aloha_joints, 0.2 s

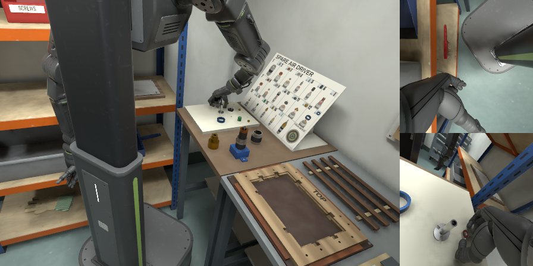R joints 49 16 -80 39 109 -60 -104, 493 -93 814, 0 0 -100, -29 96 0, 15, tips 14 20 91, 14 59 92, 5 36 63, -8 34 56, -18 33 50. L joints -25 9 -8 33 9 -25 10, -111 274 585, -81 -5 -58, -56 -18 81, 81, tips 13 10 103, 18 -89 104, 3 -90 105, -11 -90 102, -24 -88 86. Torso joints 886. Base. Camera -521 -512 1375, 75 37 -55, 49 -87 9
[-0.441, 0.156, -0.133, 0.571, 0.165, -0.440, 0.181, 1.00, 0.013, 0.010, 0.103, 0.018, -0.089, 0.104, 0.003, -0.090, 0.105, -0.011, -0.090, 0.102, -0.024, -0.088, 0.086, 0.859, 0.278, -1.396, 0.675, 1.899, -1.050, -1.808, 0.19, 0.014, 0.020, 0.091, 0.014, 0.059, 0.092, 0.005, 0.036, 0.063, -0.008, 0.034, 0.056, -0.018, 0.033, 0.050, 0.886, 0.000, 0.000, 0.000]

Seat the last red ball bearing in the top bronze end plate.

[-0.441, 0.156, -0.133, 0.571, 0.165, -0.440, 0.181, 1.00, 0.013, 0.010, 0.103, 0.018, -0.089, 0.104, 0.003, -0.090, 0.105, -0.011, -0.090, 0.102, -0.024, -0.088, 0.086, 0.858, 0.277, -1.397, 0.675, 1.897, -1.048, -1.808, 0.18, 0.014, 0.021, 0.091, 0.014, 0.058, 0.092, 0.005, 0.036, 0.062, -0.008, 0.034, 0.056, -0.018, 0.033, 0.050, 0.886, 0.000, 0.000, 0.000]
